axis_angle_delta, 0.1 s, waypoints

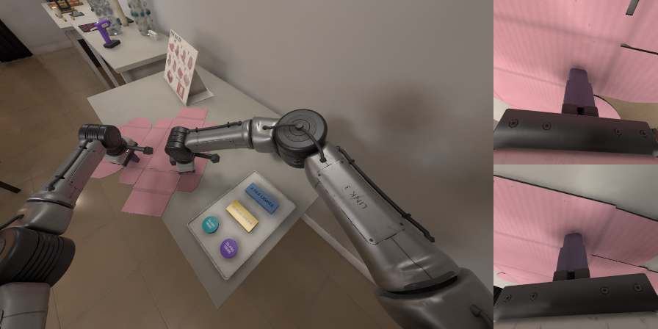R 642 46 17, 25 11 -96, -96 19 -23, 0. L 764 241 17, 28 -1 -96, -79 56 -23, 0. Base. Head -22 55. Camera 228 -27 535, 54 -22 -81, -37 -93 0

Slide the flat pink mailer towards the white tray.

right position: -1.2 0.6 -1.2; rotation: 0.87 -0.13 -0.48 0.6; gripper: 0.1
left position: -0.6 0.2 -1.0; rotation: 0.96 -0.02 0.28 0.5
base: 0.0 0.0 0.0
head: -0.5 0.0
